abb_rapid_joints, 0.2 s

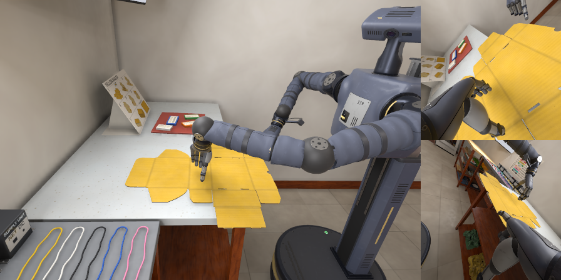R joints 30 85 -68 139 40 -25 20, 335 -203 780, 10 11 -99, 63 76 15, 96, tips 17 -31 114, 27 144 96, 5 41 64, -10 38 59, -21 38 55. L joints 76 15 -68 47 95 -76 -69, 663 73 847, 8 9 -99, 5 99 9, 83, tips 15 2 124, 21 -96 126, 4 -96 125, -13 -96 121, -27 -95 107. Torso joints 614. Base. Camera 685 813 1326, -5 -90 -43, -100 4 4
T_ROB_R: MoveAbsJ [29.5,84.6,-68.3,138.8,40.5,-25.1,20.3], vmax, fine, tool0;
T_ROB_R: g_MoveTo 96.0;
T_ROB_R: Set_thumb [16.9,-31.1,113.7];
T_ROB_R: Set_index [26.9,143.8,96.3];
T_ROB_R: Set_middle [5.1,40.5,64.2];
T_ROB_R: Set_ring [-9.5,38.0,58.8];
T_ROB_R: Set_little [-21.3,37.6,54.7];
T_ROB_L: MoveAbsJ [75.8,14.8,-68.3,46.6,95.2,-76.4,-68.7], vmax, fine, tool0;
T_ROB_L: g_MoveTo 83.3;
T_ROB_L: Set_thumb [15.0,2.4,124.5];
T_ROB_L: Set_index [20.6,-96.0,125.7];
T_ROB_L: Set_middle [4.1,-95.9,125.3];
T_ROB_L: Set_ring [-12.5,-96.4,121.4];
T_ROB_L: Set_little [-27.2,-94.9,107.0];
Set_torso [614.4];
Set_base [0.0,0.0,0.0];

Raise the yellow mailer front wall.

T_ROB_R: MoveAbsJ [13.8,80.0,-61.2,136.8,16.2,-21.7,36.7], vmax, fine, tool0;
T_ROB_R: Set_middle [5.1,40.1,63.3];
T_ROB_R: Set_ring [-10.2,37.2,59.0];
T_ROB_R: Set_little [-21.2,37.7,54.5];
T_ROB_L: MoveAbsJ [74.7,13.0,-67.9,44.0,95.2,-75.2,-71.4], vmax, fine, tool0;
T_ROB_L: g_MoveTo 82.8;
T_ROB_L: Set_index [20.6,-96.5,125.6];
T_ROB_L: Set_middle [4.2,-96.0,125.5];
T_ROB_L: Set_ring [-12.5,-96.5,121.4];
T_ROB_L: Set_little [-27.5,-97.0,106.7];
